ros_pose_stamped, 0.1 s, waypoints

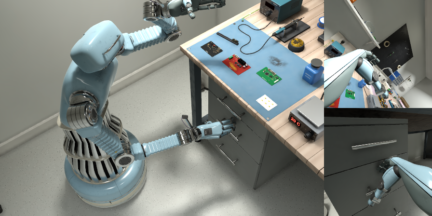R 657 140 139, 0 77 -63, 98 12 15, 108, tips 16 22 126, 24 155 127, 6 155 127, -11 156 122, -28 156 103. L 588 193 788, 63 -77 10, -75 -64 -16, 108, tips 16 -23 126, 25 -155 127, 7 -155 127, -11 -156 122, -28 -156 103. Camera 713 -888 1575, -20 59 -78, 98 20 -10
right_pose: {position: {x: 0.6566, y: 0.1401, z: 0.1387}, orientation: {x: -0.573, y: -0.699, z: -0.330, w: 0.272}}
right_gripper: {position: 0.1080}
right_thumb: {thumb_x: 0.0161, thumb_y: 0.0225, thumb_z: 0.1263}
right_index: {index_x: 0.0243, index_y: 0.1548, index_z: 0.1272}
right_middle: {middle_x: 0.0062, middle_y: 0.1554, middle_z: 0.1272}
right_ring: {ring_x: -0.0114, ring_y: 0.1558, ring_z: 0.1224}
right_little: {little_x: -0.0281, little_y: 0.1559, little_z: 0.1029}
left_pose: {position: {x: 0.5875, y: 0.1930, z: 0.7883}, orientation: {x: 0.579, y: -0.336, z: 0.695, w: 0.262}}
left_gripper: {position: 0.1080}
left_thumb: {thumb_x: 0.0161, thumb_y: -0.0228, thumb_z: 0.1263}
left_index: {index_x: 0.0249, index_y: -0.1553, index_z: 0.1273}
left_middle: {middle_x: 0.0065, middle_y: -0.1551, middle_z: 0.1273}
left_ring: {ring_x: -0.0113, ring_y: -0.1558, ring_z: 0.1225}
left_little: {little_x: -0.0279, little_y: -0.1557, little_z: 0.1031}

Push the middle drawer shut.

right_pose: {position: {x: 0.6408, y: 0.1244, z: 0.1423}, orientation: {x: -0.572, y: -0.700, z: -0.329, w: 0.273}}
right_gripper: {position: 0.1079}
right_thumb: {thumb_x: 0.0164, thumb_y: 0.0233, thumb_z: 0.1264}
right_index: {index_x: 0.0256, index_y: 0.1564, index_z: 0.1270}
right_middle: {middle_x: 0.0062, middle_y: 0.1556, middle_z: 0.1272}
right_ring: {ring_x: -0.0113, ring_y: 0.1558, ring_z: 0.1222}
right_little: {little_x: -0.0279, little_y: 0.1565, little_z: 0.1025}
left_pose: {position: {x: 0.5875, y: 0.1940, z: 0.7883}, orientation: {x: 0.579, y: -0.336, z: 0.695, w: 0.262}}
